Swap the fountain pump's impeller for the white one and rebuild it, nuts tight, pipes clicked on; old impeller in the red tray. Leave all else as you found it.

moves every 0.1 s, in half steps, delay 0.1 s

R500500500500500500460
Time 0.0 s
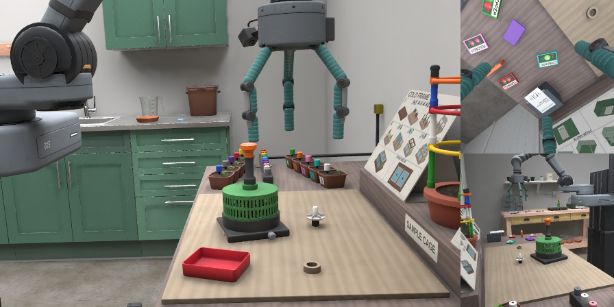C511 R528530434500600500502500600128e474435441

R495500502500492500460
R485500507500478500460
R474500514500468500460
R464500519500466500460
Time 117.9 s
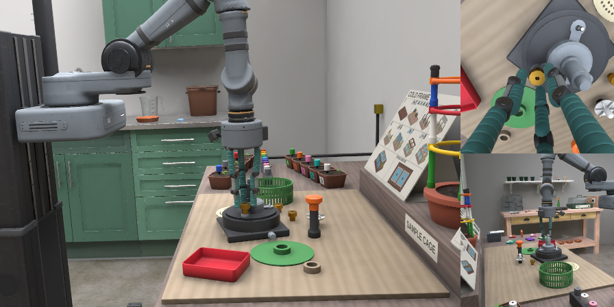C511 R509585539501600500499500600030e497453542

R500500500499610502500
R500500500500610500500
R500500500500608500500
R500500500500608500500
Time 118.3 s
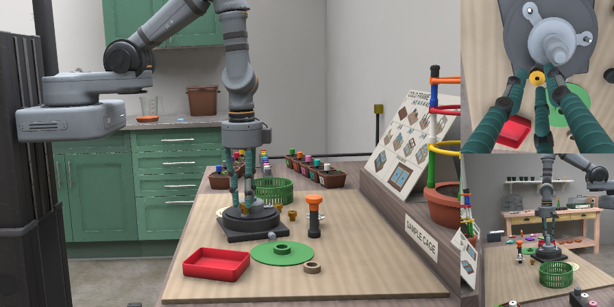C511 R509585539500600500572500569030e497453543

R500500500500610500500
R500500500500610500500
R500500500500608500500e490504509
R500500500500608500500
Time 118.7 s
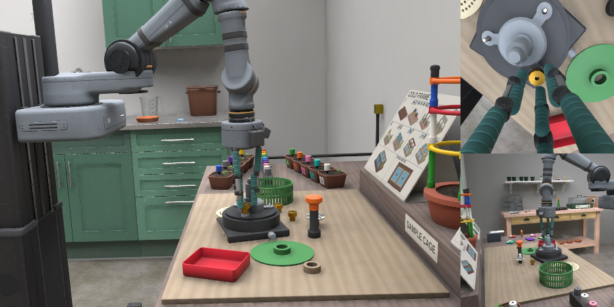C511 R509585539500600500600500494030e496454544

R500500500498608499500
R500500500500608500500
R500500500500610500500
R500500500500602500490
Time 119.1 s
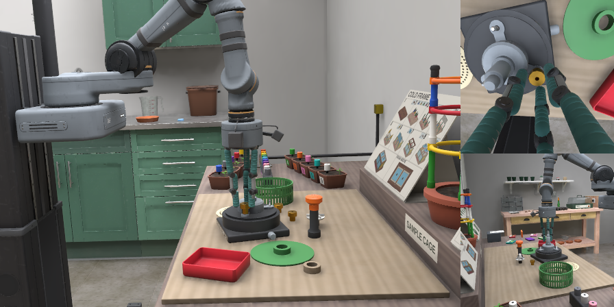C511 R510585539501600500563500422030e494454546

R500502500500562500500
R500502500499522502500
R500502500
R500502500500492500500
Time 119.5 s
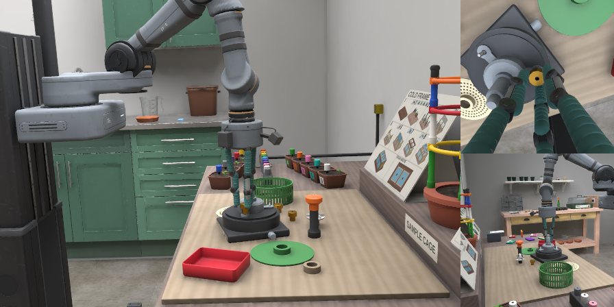C511 R509585539500600500529500404024e493455547

R500502500500454500495
R500502500500412500500
R500502500500394500500
R500502500500390500500
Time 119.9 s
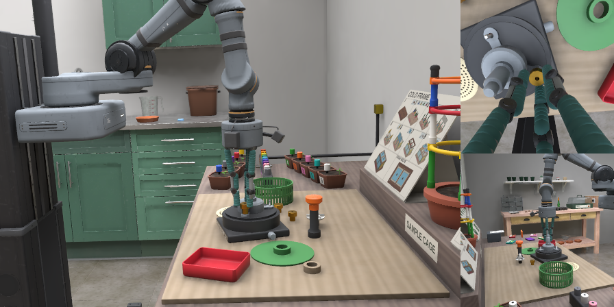C511 R509585539500600500566500425024e494455546

R500502500500390500500
R500502500500390500500
R500502500500390500500
R500502500500388500500
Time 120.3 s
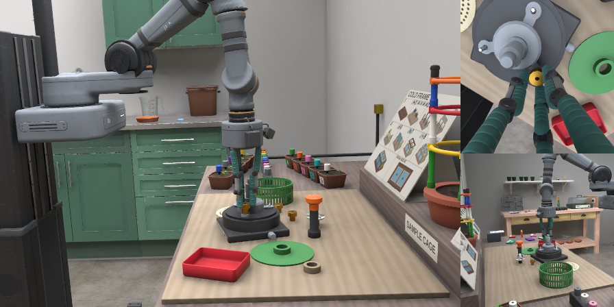C511 R509585539500600500600500497024e495454545

R500502500500388500500
R500502500500390500500
R500502500500390500500
R500502500500388500500
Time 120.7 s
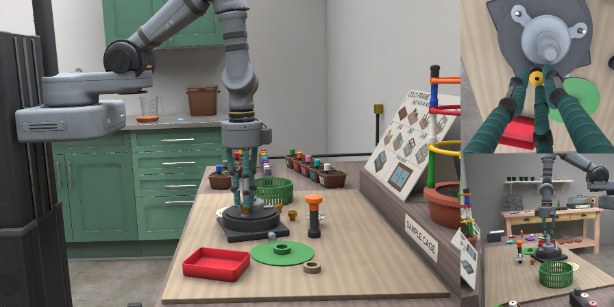C511 R509585540500600500571500571024e496453544

R500502500500388500500
R500502500500390500500
R500502500500390500500
R500502500500390500500
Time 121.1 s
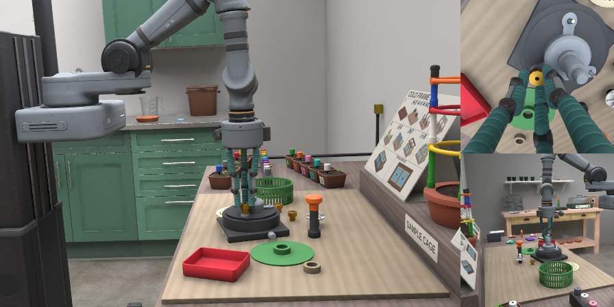C511 R509585540500600500497500600024e497453543

R500502500500388500500
R500502500500388500500
R500502500500388500500
R500502500500390500500
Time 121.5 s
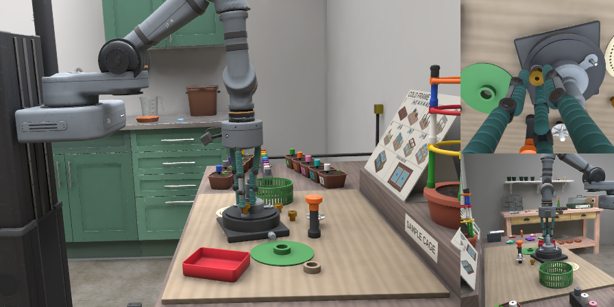C511 R509585540500600500424500566024e497453542

R500500500500390500500
R500500500500390500500
R500500500500390500500
R500500500500390500500
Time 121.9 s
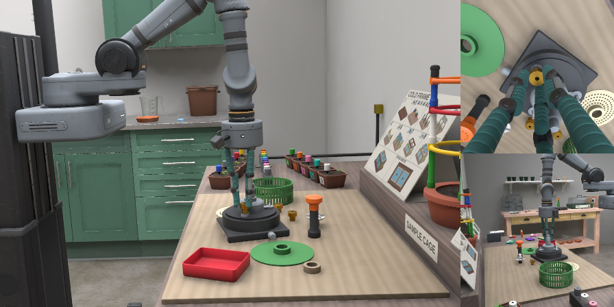C511 R509585539500600500401500489024e496453541

R500500500500392500500
R500500500500392500500
R500500500500390500500
R500500500500398500500
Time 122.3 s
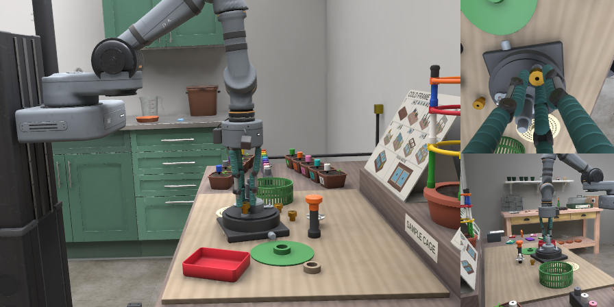C511 R509584539500600500440500420024e495454540

R500500500500438500500
R500500500500478500500
hold
hold
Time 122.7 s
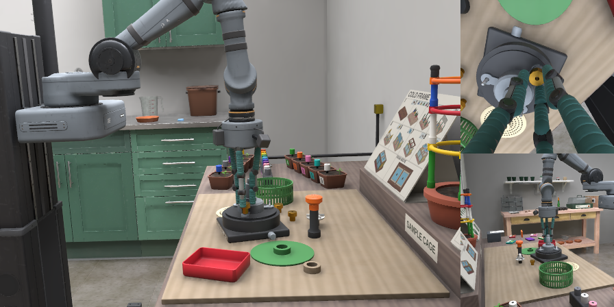C511 R509584539500600500475500403024e494454540

R500500500500500500510
R500500500500500500506
hold
hold
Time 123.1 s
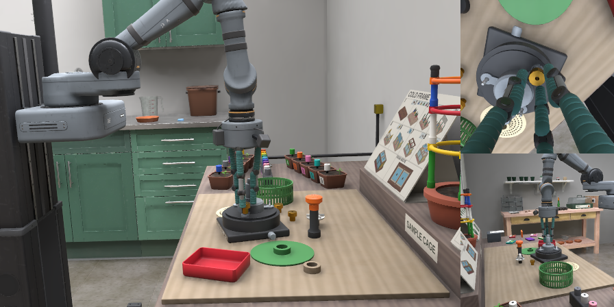C511 R509584539500600500475500403030e494454540

R500500500500508500500
R500500500500546500500
R500500500500586500500
R500500500500606500500
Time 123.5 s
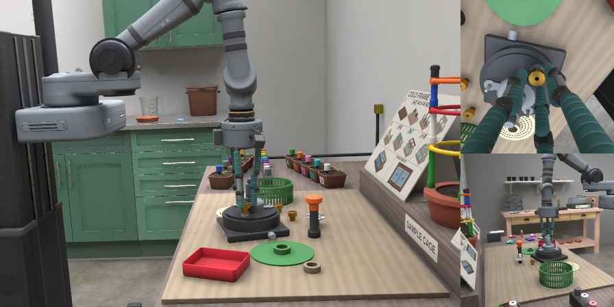C511 R509584539500600500453500412030e495454540

R500500500500610500500
R500500500500610500500
R500502500500610500500
R500502500500608500500
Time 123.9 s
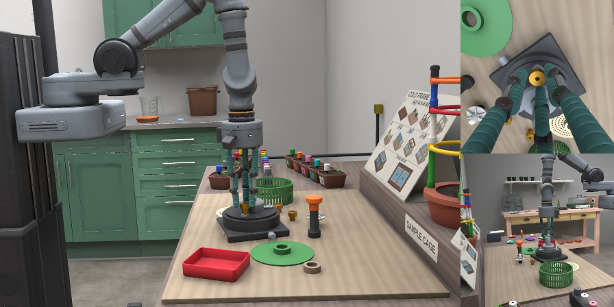C511 R509584539500600500403500474030e496453540

R500500500500608500500
R500500500500608500500
R500500500500610500500
R500500500500610500500
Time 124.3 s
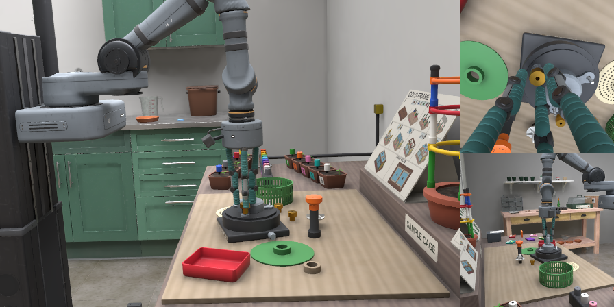C511 R509585539501600500415500553030e497453541

R500500500499610502500
R500500500499608502500
R500500500500608500500
R500500500500610500500
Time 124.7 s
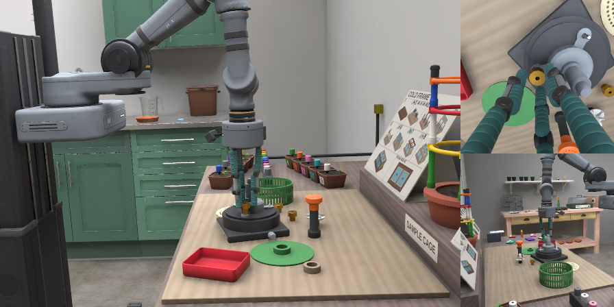C511 R510585539500600500481500598030e497453542

R500500500500610500500
R500500500500610500500
R500500500500610500500
R500500500500610500500
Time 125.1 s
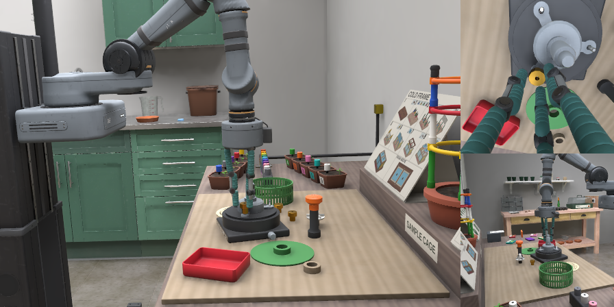C511 R509585539500600500560500580030e497453543

R500500500500608500500
R500500500500608500500
R500500500500610500500
R500500500500610500500e490504511
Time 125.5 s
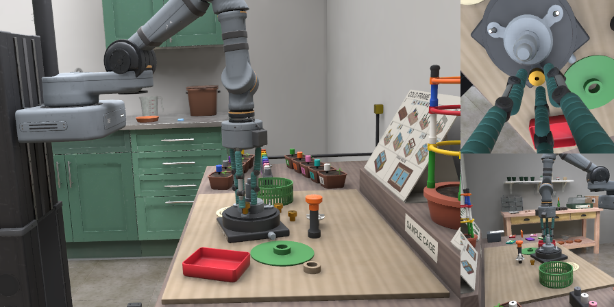C511 R509585539500600501599500510030e496454543

R500500500500608500500
R499500502497610501500
R498500499499610502500
R501502498500608500500
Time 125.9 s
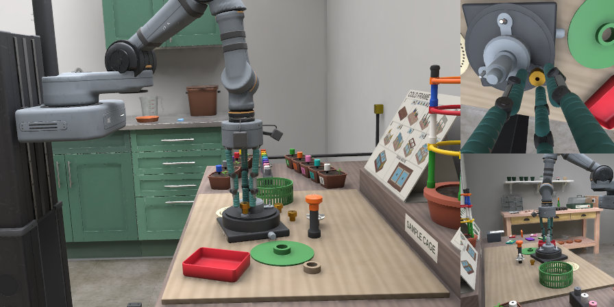C511 R509585540500600500575500434030e494454546

R500502500500600500490
R499500502500564500500
R500500500
hold
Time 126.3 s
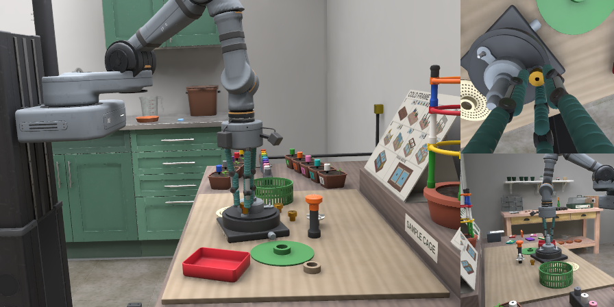C511 R509585539500600500525500403025e493455547

R500502500500492500500
R500502500498454499495
R500502500498412499500
R500502500500394500500
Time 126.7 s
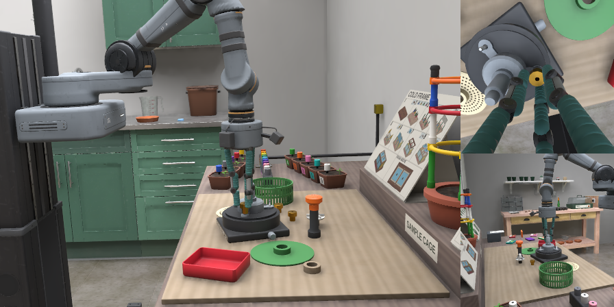C511 R509585539501600500547499412024e493455547

R500500500500390500500
R500500500500390500500
R500500500500390500500
R500500500500390500500
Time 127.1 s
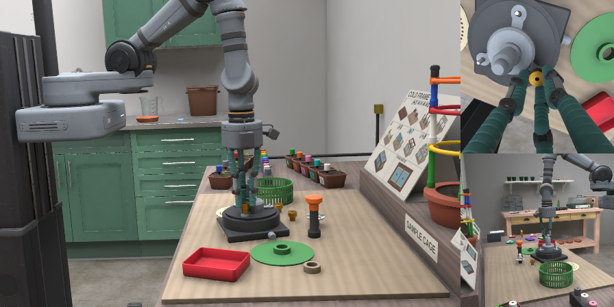C511 R509585539501600500597500474024e495454545

R500500500500390500500
R500500500500390500500
R500500500500390500500
R500500500498390499500
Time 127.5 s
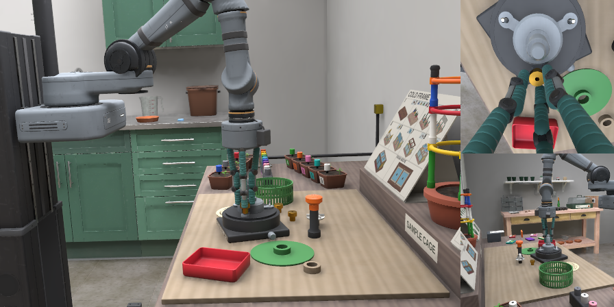C511 R509585539500600500584500554024e496454544

R500500500498390499500
R500500500500390500500
R500500500500390500500
R500500500500390500500
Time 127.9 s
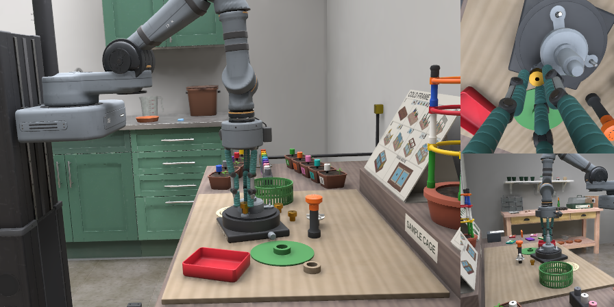C511 R509585539500600500517500598024e497453543

R500500500500392500500
R500500500500390500500
R500500500500390500500
R500500500500390500500
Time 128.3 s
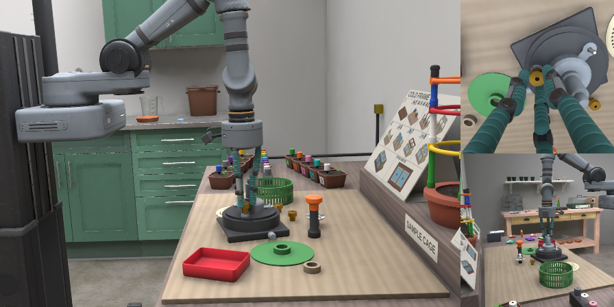C511 R509585539500600500439500579024e497453542

R500500500500392500500
R500500500500392500500
R500500500500390500500
R500500500500390500500
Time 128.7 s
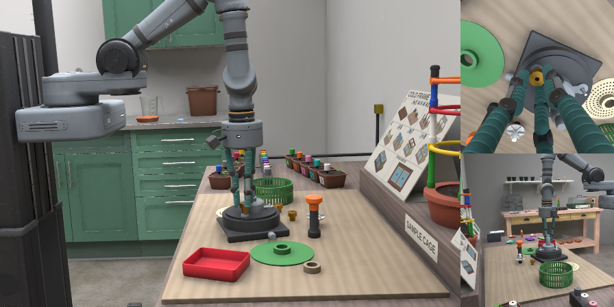C511 R509585539500600500400500509024e497453541

R500500500500390500500
R500500500500392500500
R500500500498392499500
R500500500498390499500
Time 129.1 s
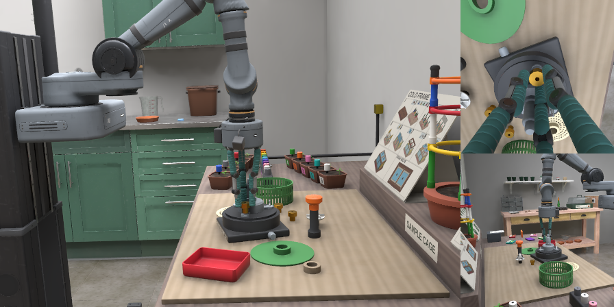C511 R509585539500600500425500433024e496454540

R500500500500398500500
R500500500500436500500
R500500500500476500500
hold
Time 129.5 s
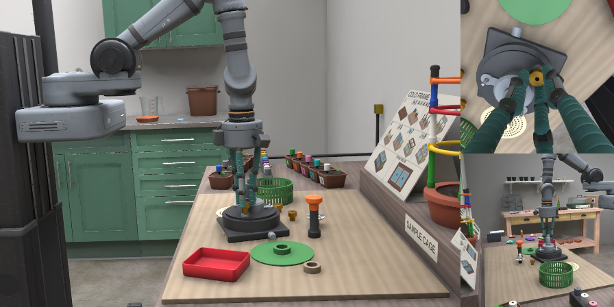C511 R509585539500600500476500403024e495454540

hold
R500500500500500500510
R500500500500500500506
hold
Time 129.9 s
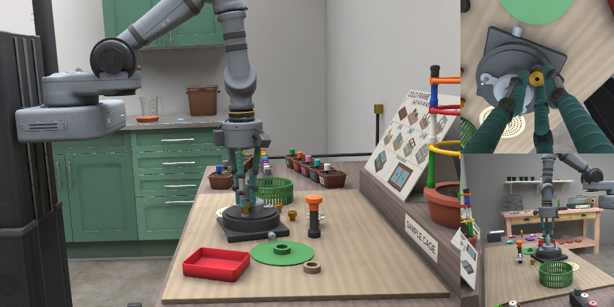C511 R509585539500600500476500403027e495454540

hold
R500500500500508500500
R500500500500544500500
R500500500500582500500
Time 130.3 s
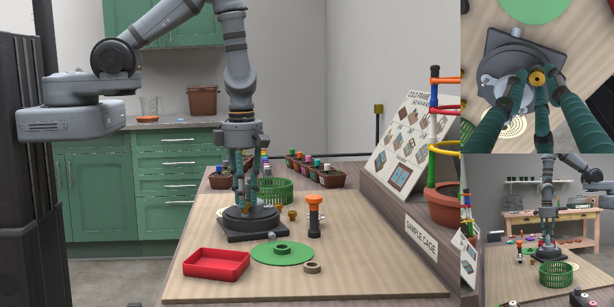C511 R509585539500600500470500405030e495454540

R500500500500598500500
R500500500500600500500
R500500500500602500500
R500500500500602500500
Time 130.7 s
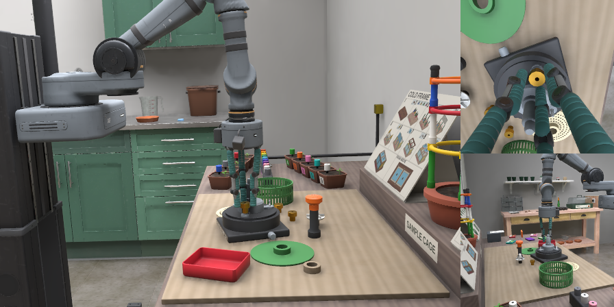C511 R509585539500600500414500449030e496453541

R500500500500602500500
R500500500500600500500
R500500500500602500500
R500500500500600500500
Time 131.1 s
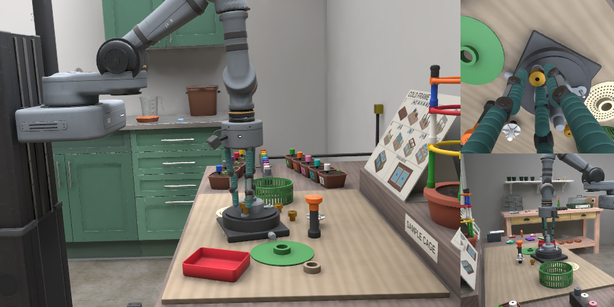C511 R509585539500600500403500523030e497453541

R500500500500602500500
R500500500500602500500
R500500500500600500500
R500500500500600500500
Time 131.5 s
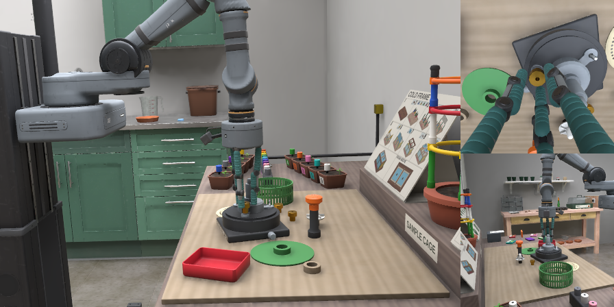C511 R509585539500600500447500585030e497453542

R500500500500600500500
R500500500500602500500
R500500500500602500500
R500500500499600502500
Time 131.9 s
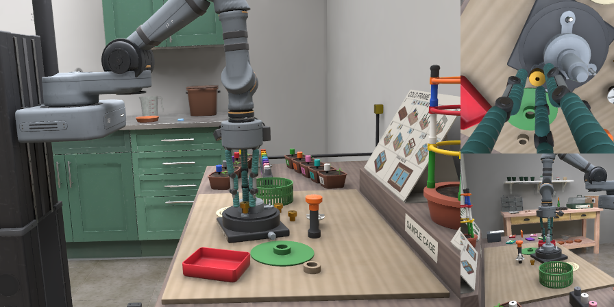C511 R509585539501600500520499598030e497453542

R500500500499600502500
R500502500500602500500
R500500500500602500500
R500500500500596500490
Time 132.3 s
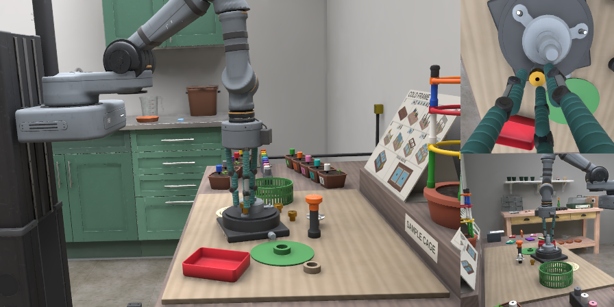C511 R509585539500600500582500557030e497453543

R500502500498560499500
hold
R500502500500502500500
R500502500500492500500
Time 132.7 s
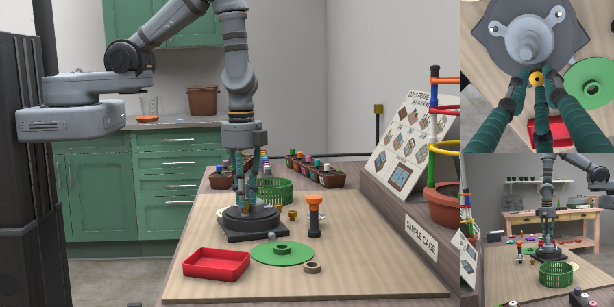C511 R509585539500600500597500524024e496454544

R500502500500452500495
R500502500500412500500
R500500500500392500500
R500500500500388500500
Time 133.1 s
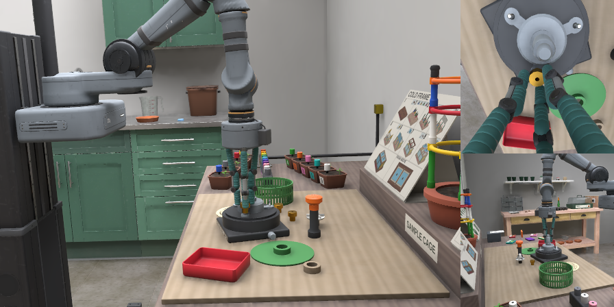C511 R509585539501600500578500562024e497454543

R500500500500388500500
R500500500500390500500
R500500500500390500500
R500500500500390500500
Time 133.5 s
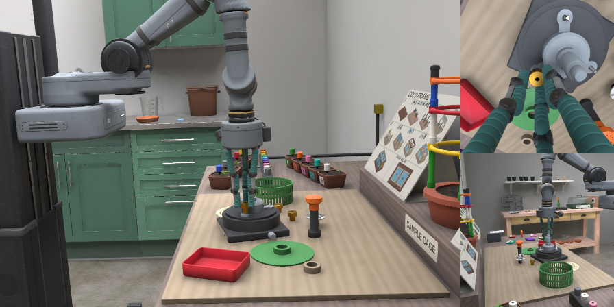C511 R509585540501600500505500600024e497453542

R500500500499390502500
R500500500501390503500
R500500500502390501500
R501500498500390500500
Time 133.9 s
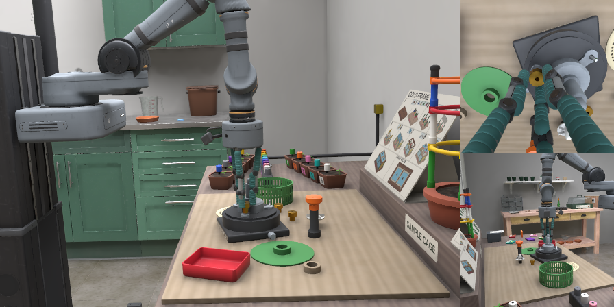C511 R510585540500600500429500571024e497453542

R498500499500390500500
R500500500500390500500
R500500500500390500500
R501498498500390500500
